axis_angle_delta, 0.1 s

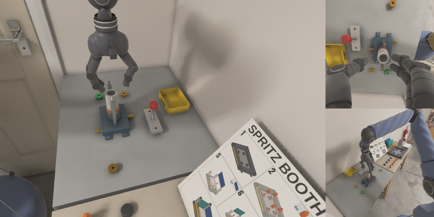R 547 -526 183, 1 -2 -100, -77 64 -2, 58, tips 0 -41 177, 15 39 178, -15 40 178. Base. Camera 168 -924 578, 65 35 -68, 54 -84 8

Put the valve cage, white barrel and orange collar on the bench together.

position: -0.5 0.9 -2.4; rotation: 0.95 0.30 0.06 0.6; gripper: 5.8; thumb: 0.0 -0.1 0.0; index: 0.0 0.0 0.0; middle: 0.0 0.1 0.0
base: 0.0 0.0 0.0
